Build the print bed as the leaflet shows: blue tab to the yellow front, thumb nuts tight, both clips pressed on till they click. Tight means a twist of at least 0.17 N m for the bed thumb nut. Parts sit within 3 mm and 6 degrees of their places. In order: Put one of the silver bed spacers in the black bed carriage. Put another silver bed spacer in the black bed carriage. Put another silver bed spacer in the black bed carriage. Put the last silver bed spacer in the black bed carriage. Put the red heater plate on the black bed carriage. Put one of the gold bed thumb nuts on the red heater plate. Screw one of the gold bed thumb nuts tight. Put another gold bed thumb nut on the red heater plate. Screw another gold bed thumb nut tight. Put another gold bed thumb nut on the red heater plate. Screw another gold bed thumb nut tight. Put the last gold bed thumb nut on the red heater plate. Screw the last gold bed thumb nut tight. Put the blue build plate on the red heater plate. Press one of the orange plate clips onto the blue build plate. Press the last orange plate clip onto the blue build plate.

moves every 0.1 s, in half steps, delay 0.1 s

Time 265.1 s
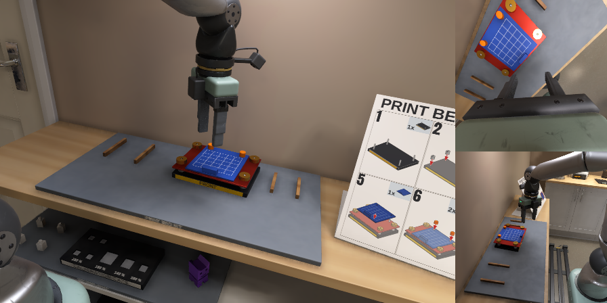C528 R496565386500600500547500412058e433477327

hold
hold
hold
hold
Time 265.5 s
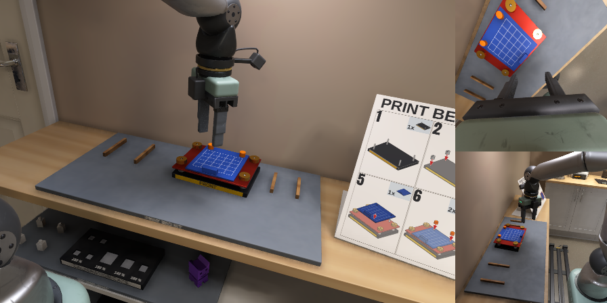C528 R496565386500600500547500412058e433477327

hold
hold
hold
hold
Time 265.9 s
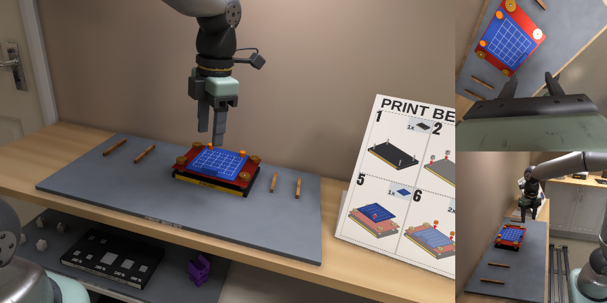C528 R496565386500600500547500412058e433477327

done
